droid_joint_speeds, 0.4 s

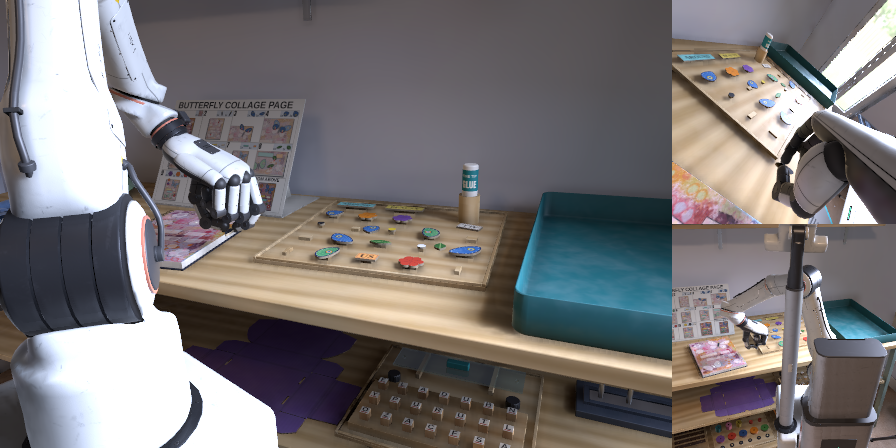R joints -56 14 112 -61 90 106, 415 290 56, 1 -1 -100, 48 -88 1, 0, tips 24 53 155, 26 79 157, 9 63 89, -15 60 80, -31 59 73. Torso joints 401. Base. Camera -88 -465 353, 69 66 -31, 68 -73 -4

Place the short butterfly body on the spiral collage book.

[-0.42, 0.31, -0.41, 0.02, 0.28, 0.06, 1.00, 0.000, 0.000, 0.000, 0.000, 0.000, 0.000, 0.000, 0.000, 0.000, 0.000, 0.000, 0.000, 0.000, 0.000, 0.000, 0.000, 0.000, 0.000, 0.000]
